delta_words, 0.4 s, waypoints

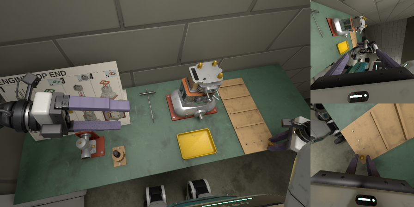R 515 682 143, 0 100 0, 48 0 88, 32. L -85 373 146, 93 34 13, 34 -94 6, 110. Base. Camera 708, 1 90 44, 100 -1 0

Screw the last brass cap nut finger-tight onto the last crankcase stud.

R left 1 down 4 away 1 tipaway 0 close 28 L away 1 tipaway 0 B500500500
